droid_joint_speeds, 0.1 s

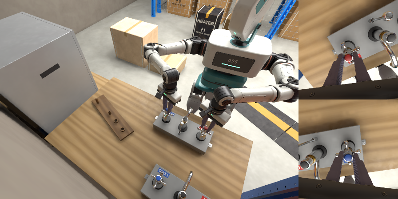R joints 98 47 -85 93 -83 101 -108, 489 -255 150, 0 0 -100, -43 -90 0, 26. L joints 103 0 -93 59 -77 94 -146, 519 -27 153, 0 0 -100, -44 -90 0, 26. Torso joints 341. Base. Camera 985 -118 870, -56 -28 -78, -42 91 -3

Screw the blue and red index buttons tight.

[0.01, 0.01, -0.01, 0.01, 0.00, -0.01, 1.57, 0.88, -0.05, 0.00, 0.09, 0.01, -0.09, 0.05, -1.47, 0.72, 0.000, 0.000, 0.000, 0.00]
